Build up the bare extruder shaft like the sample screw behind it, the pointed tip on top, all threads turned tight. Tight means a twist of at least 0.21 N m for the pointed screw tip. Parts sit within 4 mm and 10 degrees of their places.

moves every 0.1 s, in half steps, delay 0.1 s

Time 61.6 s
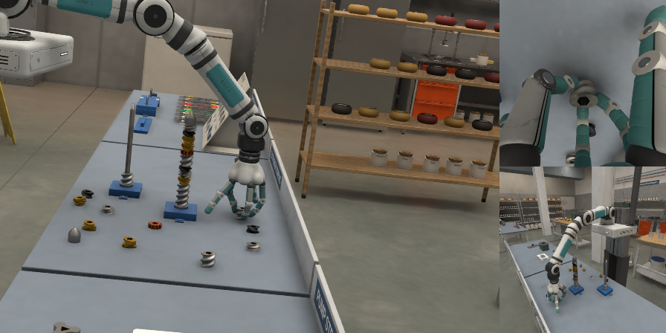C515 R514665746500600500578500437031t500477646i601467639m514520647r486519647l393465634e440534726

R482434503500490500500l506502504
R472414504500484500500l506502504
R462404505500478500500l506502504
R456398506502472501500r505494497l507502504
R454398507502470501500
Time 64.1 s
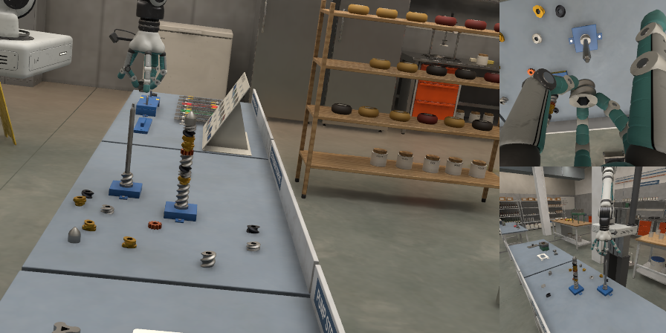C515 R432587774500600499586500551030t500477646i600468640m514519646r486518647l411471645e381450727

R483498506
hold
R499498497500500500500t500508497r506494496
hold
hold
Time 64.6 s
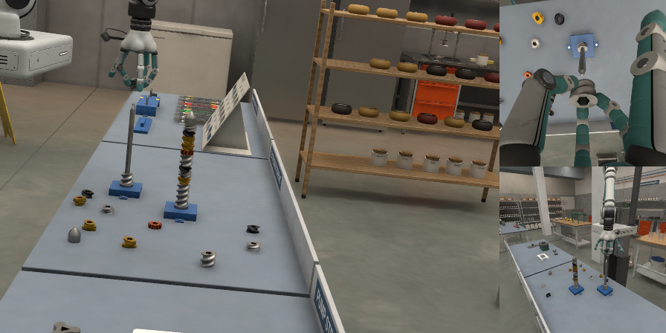C515 R428588776500600500584500554030t500477646i600468640m514519646r486518647l411471645e379450727

R498510496500498500500
R498524496
R496540495500496500500
R496548495
R498544496
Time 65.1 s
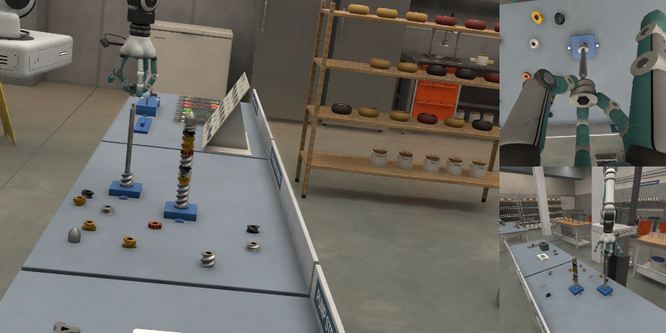C515 R427592776500600500583500555030t500477647i600468640m514519646r487518646l411471645e381452730

R498536499
R498532499
R497530498
R497524498
R498516496503498502500
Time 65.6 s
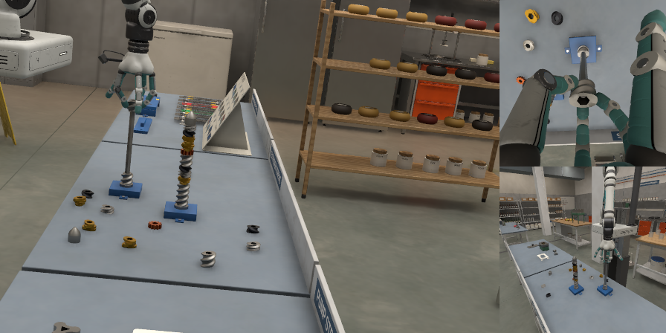C515 R427604776500600500583500556030t500477647i600468640m514519646r487518646l411471645e387456736

R496508495515498507500
R497502493527500509500
R498498492532500510500
R498498492531500511500
R498498492532500512500
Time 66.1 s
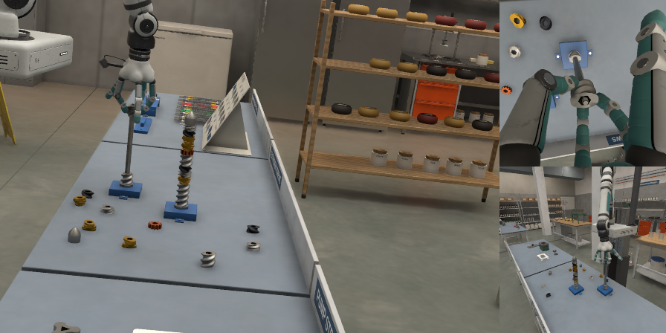C515 R427607775495599513582497557030t500478647i600468640m514520646r486519646l411471645e391457733

R498500492537500513500
R498500492537500513500
R499500495537500513500
R498508496529500510500
R498520496516500505500
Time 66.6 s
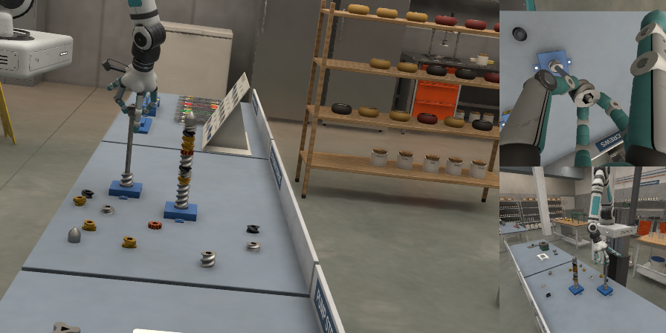C515 R427607775483588545583488554031t500478646i600468640m516521647r487519646l411471645e400459726

R497540498t500506497m491491495r505495498
R496560500
R496572500
R497574498
R497574498
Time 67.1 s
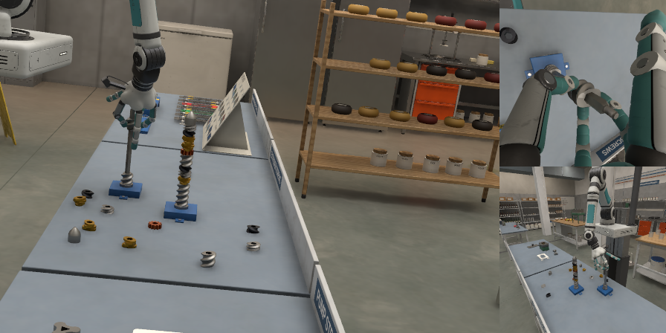C515 R428619775481584551584487553032t500478646i600468640m516521648r487519646l411471645e411469729

R497574498
R497574498
R497574498
R497570498m490490493r506496497
R497560498
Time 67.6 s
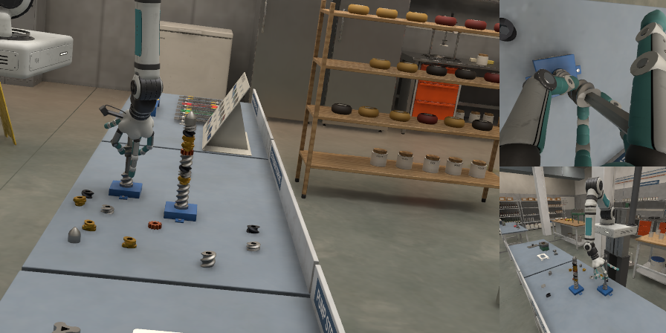C515 R428640774481584551584487553032t500478646i600468640m516521648r487519646l411471645e423486735

R497544498
R497526498t501506497m491492494
R497512498
Rt501506498m490491494
hold
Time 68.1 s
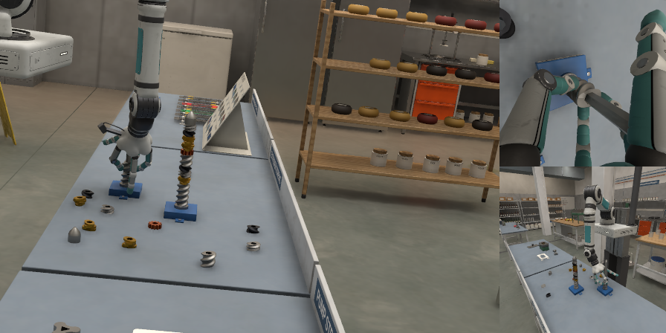C515 R428650774481584551584487553032t500478646i600468640m516521648r487519646l411471645e428496737

hold
Rt500503499m494495497r503498499
Rt500500499m500499500r500499500
R498498499t500499500m501500500r500501500
R499496497t500501500m500499500r501499500
R500488493t500501500m499499500r501500500
R501478487501500498500t500500499m499500499r500500499
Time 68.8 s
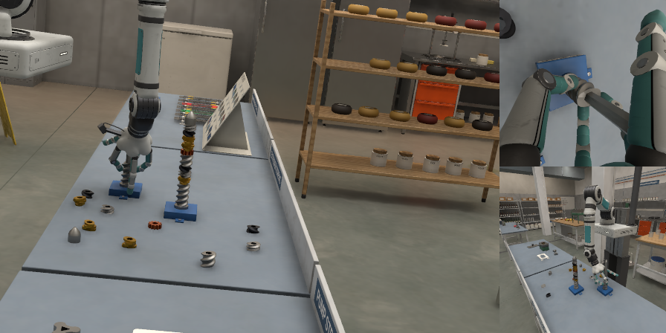C515 R428650774481584551584487553035t500477646i600468640m518523648r486520646l411471645e428496737

R504464477502502497500t500496499m501502498r498503499
R506452466500502496500t500491500i505498496m503505498r495506500l491497495
R503446455494500499500t500491501i509497493m503504499r495506501l484495491
R496448449486496503500i507498495r496504501l484495490
R486458445477494507500l488496492
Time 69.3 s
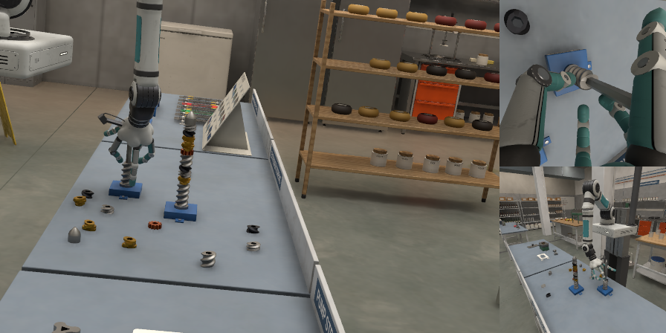C515 R429640767483585550584486553046t500470646i602467638m519527647r483525646l403468641e425486730

R478470443469494512500i505499496l491497493
R478484443465494512500i505498495r499501500l494498495
R484494446463492508500i505498495l497499497
R492506451462494501500i504499496
R502514457462496489500i502499498l499500499
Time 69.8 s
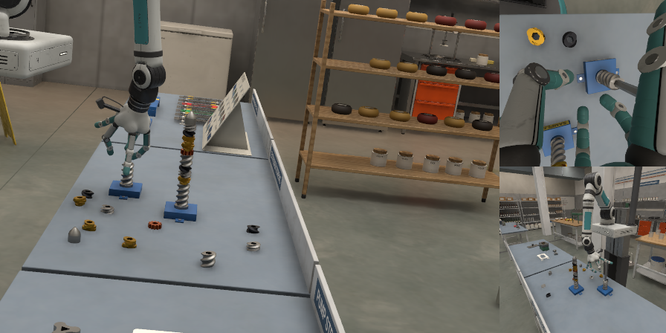C515 R425634751474593524581508558050t500467647i609465633m520527647r481527647l388464630e419476728

R498522464466496482500m499500500l497499497
R487530471472496476500i503499498
R465536477481498477500i504499496
R441536481492498481500
R426536484499498486500
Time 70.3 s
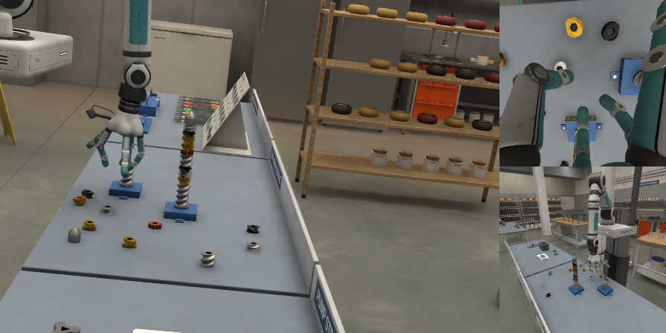C515 R423641742489599497581511558050t500467647i611464631m519527647r481527647l389464631e416478736

R420538485503500488500
R425540485505500491500
R440538487506500494500
R460532490
R478524494501500498500
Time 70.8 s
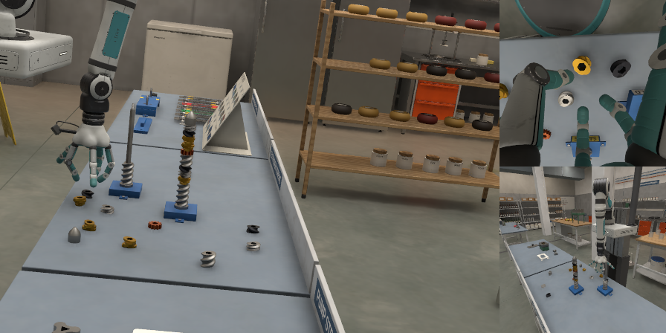C515 R404652738499600499581501558050t500467647i613463629m519527647r481527647l388464630e418488747

R492516498
R497508498
hold
hold
R498508499t500501500m499498500r501499500l499500499
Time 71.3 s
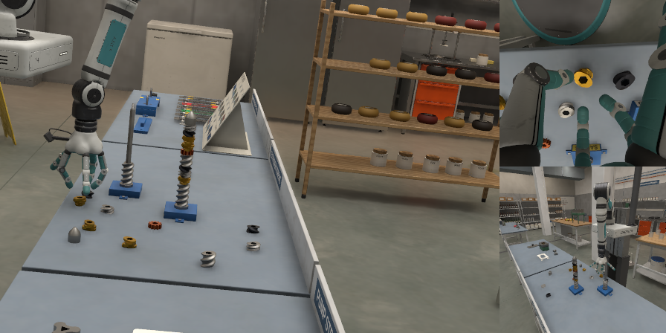C515 R401656737500600500581501558050t500467647i613463629m519527647r481527647l388464630e419494750

R498522499501502498500t500503499i499500501m499498499r501498499
R497536498500504500500t500506498i496501504m497495498r503495498l501500501
R497544498500504500500t500502500i500500501m499498500r501498500l498499498
R498538499t500501500m499499500r500499500l498499498
R498526499500502500500t500498501m501501501r499501501
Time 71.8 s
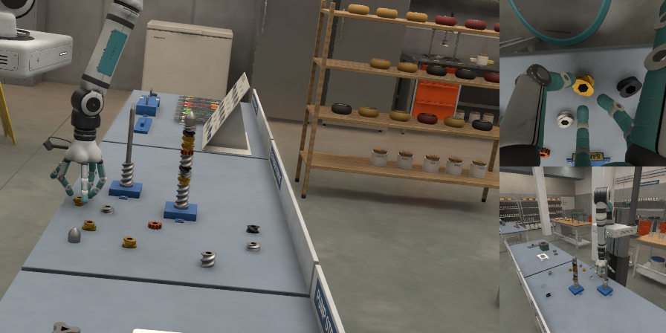C515 R401662737500600500582500557042t500472645i611464630m517524646r483524645l390464632e422502752

R498512499t500503501i501500499m499498501r501498501
R498504499m498497501r502497501
R499502497t500505500m497496500r503497500
Rt500506500m497495500r503496500
Rt500505500m497495500r503496500
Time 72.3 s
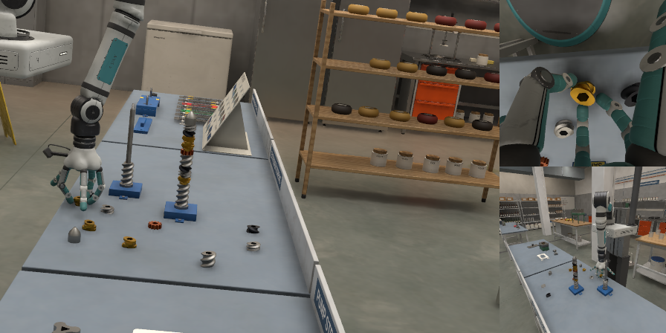C515 R401667737500600500583501556037t500474647i611464631m516522647r484522647l389464631e423506753

Rt500500499m500499500r503496500
Rt500502499m498498499r501499499
Rt500506497i501499499m497496497r502498498
Rt500510496i499500501m495494496r503496497l502501502
R498496499t500511496i495501504m494492496r505494497l505502505
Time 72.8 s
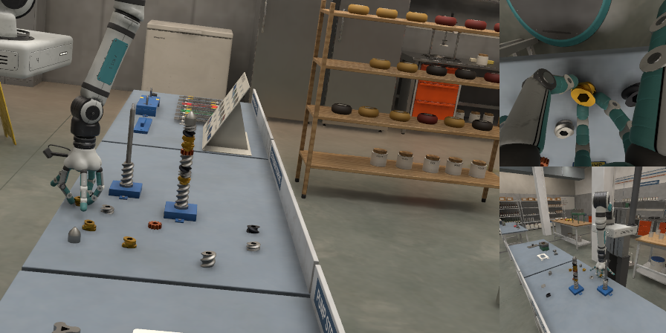C515 R401667737500600500583501556032t500477647i611464631m515520647r486519647l389464631e423506753

R498488499i493503506l508503506
R498476499t500509496i493502505m495491496l507502506
R503460502i494502505r505493497l506502505
R510444506i494502504l506502504
R518426513i494502504l504501503
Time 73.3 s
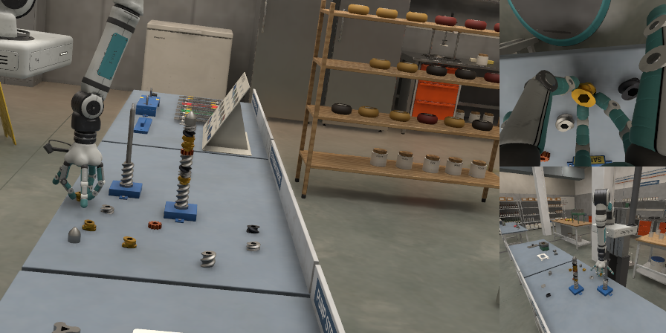C515 R401664737500600500583500556031t500478647i604466637m514520647r486519647l396466637e421501752

R525416517
R532410521i496502503
R537408524i496502502
R537408527500502500500
R537408527
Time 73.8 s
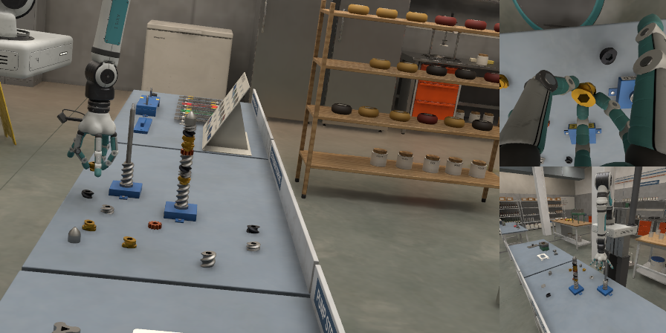C515 R409640743500600500583500556030t500478647i596469642m514520647r486519647l401468641e410475743

R538408525i497501501m494492496r505494496
R537408524i496501502
R537408524
R536408526
R532414533
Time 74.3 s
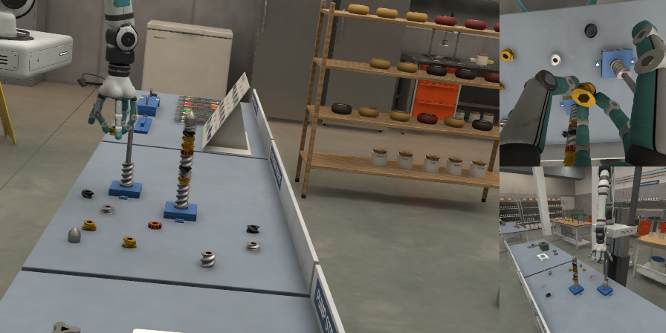C515 R420615751500600500583500555030t500478647i591471645m514520647r486519646l401468640e392456730

R527422544
R519434558
R513444568500502500500
R508456568
R505468561
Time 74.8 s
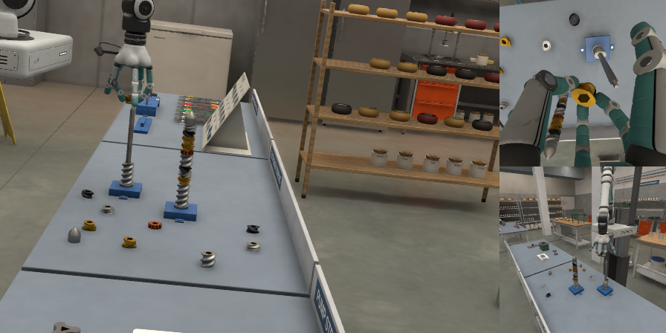C515 R427595765500600499584500555030t500478647i590471645m514520647r486519646l401468640e381450726

R502478543
R500486528
R500492512
R499496502
hold
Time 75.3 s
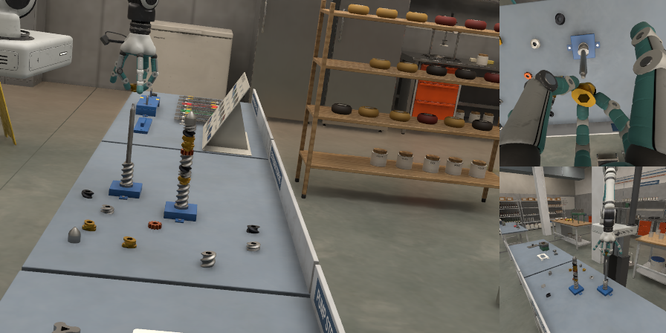C515 R427590776500600499584500555030t500478647i590471645m514520647r486519646l401468640e380451728

hold
hold
hold
R499498497
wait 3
R498512496500498500500
R498526496500496500500
R497538498500494500500
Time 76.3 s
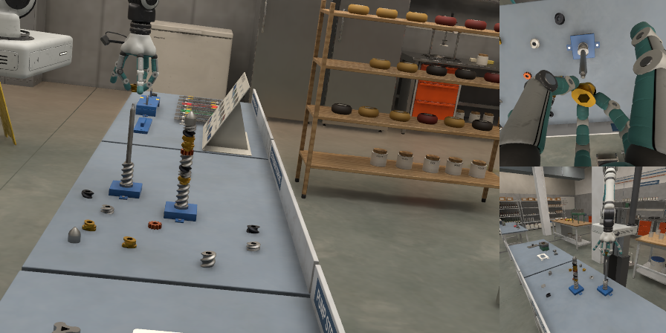C515 R427591776500600500584500555030t500478647i590471645m514520647r486519646l401468640e380451729

R495544497501494498500
R497542498
R498536496
R499532497
R499530497
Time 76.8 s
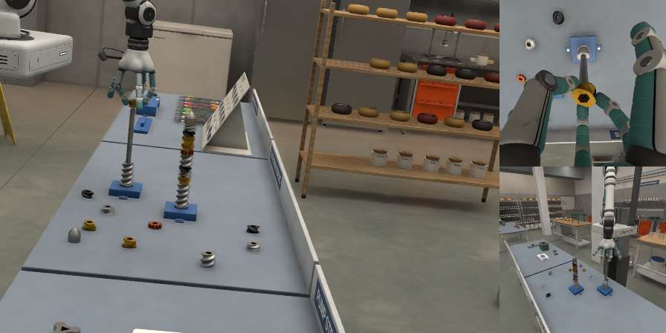C515 R427602775500600500582500558030t500478647i590471645m514520647r486519646l401468640e386455735

R498524499
R498516496503500502500
R499506495514500508500i499500500m495491496r506495497
R500502493525500513500
R500500493529500513500
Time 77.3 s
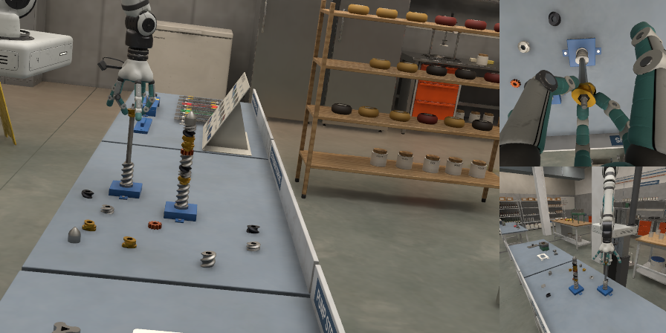C515 R427608775497600504582500558030t500478647i589471645m514520647r486519646l401468640e390458737

R500498493531498514500
R500500493533498515500m493490495r505494497
R500500493535500516500
R500500493535500516500
R500500493535500516500
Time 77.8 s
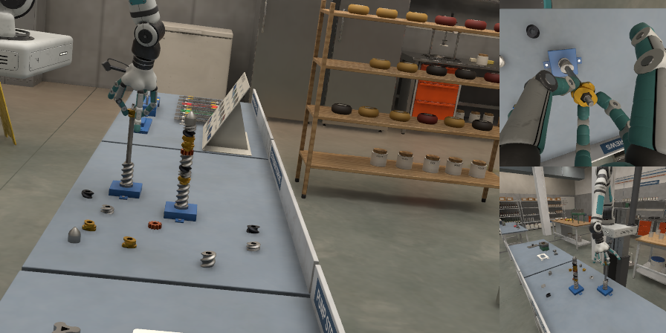C515 R427609775485595529582495557031t500479646i589471645m516520648r487519646l401468640e398459730

R499508495528500512500m491489493
R497522498m491490493r505495497
R496544500
R496564500
R498576499t501507497m490490494r504495498
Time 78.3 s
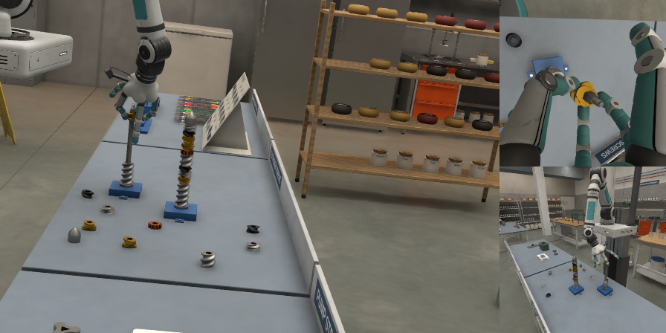C515 R428613774476584549583491555031t500479646i589471645m517521648r487519646l401468640e408466728

R498578499
R497578498
R497578498
R496572500
R496562500t501507497m488489493r504496498
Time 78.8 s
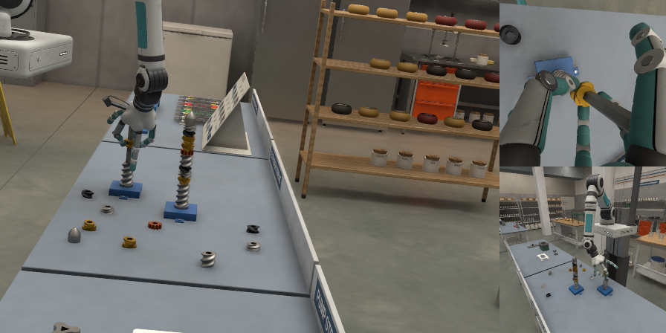C515 R428634774476584549583491556031t500479646i589471645m517521648r487519646l401468640e421482734

R497546498
R497528498t501507497m489490493
R498514499
hold
hold
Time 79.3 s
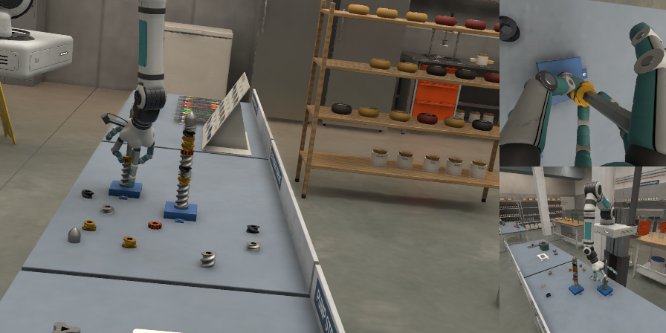C515 R428644774476584549583491556031t500479646i589471645m517521648r487519646l401468640e426491736

Rt501506497r504497499
Rt501503499m494496497r502498500
R497500498t500501500m500501500r500499500
R497498498t500499500r500500499
R498496496t500501500m500499500
R500488493t500500499m499499500
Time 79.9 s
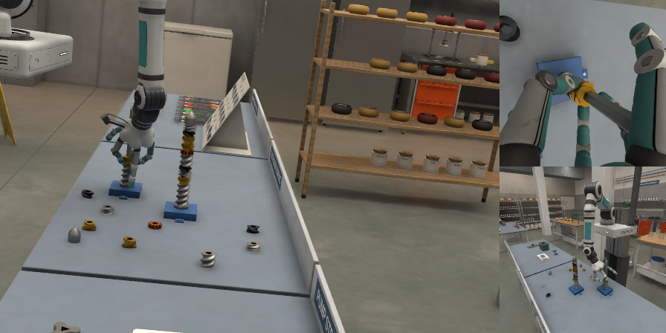C515 R428644774476584549583491556034t500478647i589471645m518522649r487520646l401468640e426491736

R504478486501500498500t500500499m500500499r500501500
R507462476500500496500t500495499m502502498r497504500
R510450471500498496500t500491501i511496494m503505499r494507501l494498495
R512448468494494494500t500491501i516495491m502505499r494506501l491497493
R512454465488488493500i516495490l493498495
